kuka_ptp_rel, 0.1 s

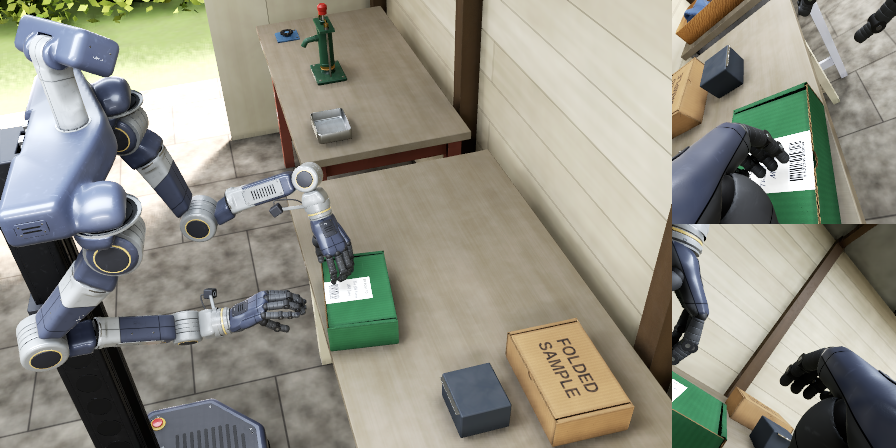R joints 4 -39 -19 101 27 39 -35, 381 -143 150, 84 -11 -53, 53 -6 85, 70, tips 15 4 125, 21 89 125, 4 89 125, -13 90 122, -28 91 109. L joints -14 29 2 78 26 -90 -57, 495 24 119, -3 9 -100, -29 95 10, 64, tips 15 -9 124, 22 -87 126, 3 -88 126, -12 -86 122, -27 -88 110. Torso joints 660. Base. Camera 340 -1298 1314, 11 77 -62, 98 -20 -8

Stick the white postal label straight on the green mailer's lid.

R: PTP_REL {A1 -0.02, A2 -0.03, A3 0.05, A4 0.08, A5 0.01, A6 -0.07, A7 0.01}
R: GRIP(69.8)
L: PTP_REL {A1 0.56, A2 0.41, A3 2.46, A4 0.84, A5 -0.72, A6 -0.43, A7 0.64}
L: GRIP(96.0)
L: SET_thumb({thumb_x 0.0, thumb_y 3.7, thumb_z -0.8})
L: SET_index({index_x -0.1, index_y -3.2, index_z -0.3})
L: SET_middle({middle_x 0.5, middle_y -3.9, middle_z 0.0})
L: SET_ring({ring_x 0.0, ring_y -3.3, ring_z 0.2})
L: SET_little({little_x -0.6, little_y -4.3, little_z -1.8})
